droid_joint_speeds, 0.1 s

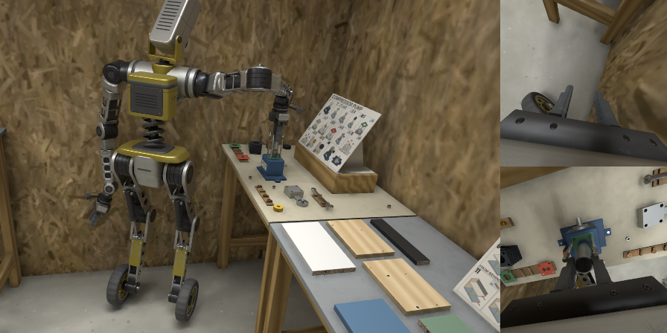R joints 68 138 -82 129 99 -75 -126, 131 -499 978, 0 0 -100, -89 -45 0, 30. L joints 9 18 -121 30 44 -32 23, 19 360 421, -22 40 -89, 83 56 4, 40. Torso joints 426. Base. Camera -1457 -647 1448, 92 15 -36, 20 -97 11

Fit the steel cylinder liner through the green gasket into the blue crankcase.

[-0.02, -0.07, -0.21, 0.00, -0.15, 0.18, 0.04, 1.00, 0.00, 0.00, 0.00, 0.00, 0.00, 0.00, 0.00, 0.64, 0.000, 0.000, 0.000, 0.00]
